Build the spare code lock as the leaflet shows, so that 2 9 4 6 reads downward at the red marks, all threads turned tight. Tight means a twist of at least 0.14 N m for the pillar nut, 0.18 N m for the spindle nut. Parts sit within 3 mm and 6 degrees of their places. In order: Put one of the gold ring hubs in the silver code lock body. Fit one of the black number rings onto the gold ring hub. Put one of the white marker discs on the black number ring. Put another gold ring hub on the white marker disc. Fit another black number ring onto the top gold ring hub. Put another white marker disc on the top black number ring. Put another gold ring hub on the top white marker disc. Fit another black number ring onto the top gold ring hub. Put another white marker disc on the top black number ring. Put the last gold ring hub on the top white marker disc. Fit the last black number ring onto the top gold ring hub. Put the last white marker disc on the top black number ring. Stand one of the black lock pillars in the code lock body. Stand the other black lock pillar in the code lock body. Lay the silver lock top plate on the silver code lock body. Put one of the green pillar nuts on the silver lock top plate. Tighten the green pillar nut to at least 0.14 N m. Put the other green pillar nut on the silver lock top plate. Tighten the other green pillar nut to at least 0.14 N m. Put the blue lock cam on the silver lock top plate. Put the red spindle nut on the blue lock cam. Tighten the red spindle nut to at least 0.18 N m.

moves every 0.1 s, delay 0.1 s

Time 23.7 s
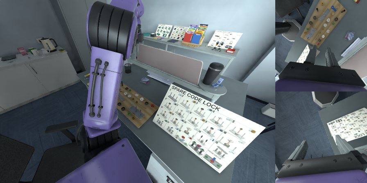C542 R609545252500600500444500583094e584519177 L496559392501600499537501593033e488511308 E556542

L489561510501513501500
L496565503e508505507
L500567501e512507508
L501567500e513509511
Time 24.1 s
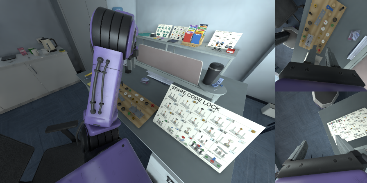C542 R609544252500600500444500583094e583519177 L491581396500600500550500587033e488513313 E556542

L501567500e511511514
L500566499e510513517
L500566499e508515520
L501566499e508518522
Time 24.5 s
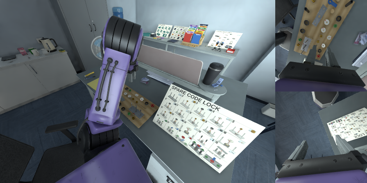C542 R609545252500600500444500583094e583519177 L491605396500600500550500587033e492517318 E556542

L501566500e504520525
L501566500
L500564499
L500557499
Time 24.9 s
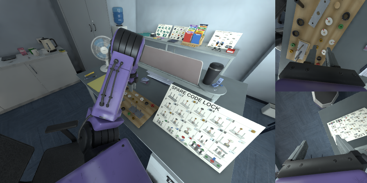C542 R609544252500600500444500583094e583519177 L491629396499600500550501587033e494524327 E556542

L501547499
L501535500
L501525499
L501514499
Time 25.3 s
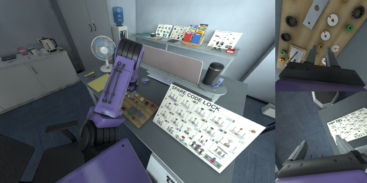C542 R609544252500600500444500583094e583519177 L491647396499600500550501587033e494533336 E556542

hold
hold
hold
hold
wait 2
